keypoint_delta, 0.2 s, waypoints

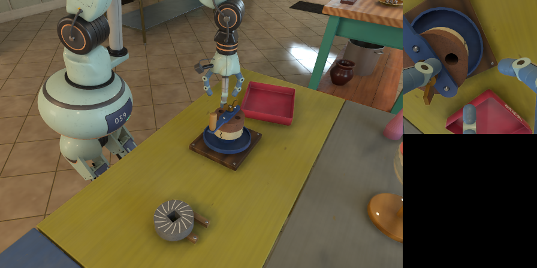R 80 477 769, 0 100 0, 1 0 100, 74, tips 0 -45 146, 39 23 146, -39 22 146. Base. Camera 638, 2 64 77, 100 -3 0

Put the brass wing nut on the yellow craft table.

R517500476505500496493500505t500501499i500500500m499500500 B500500500
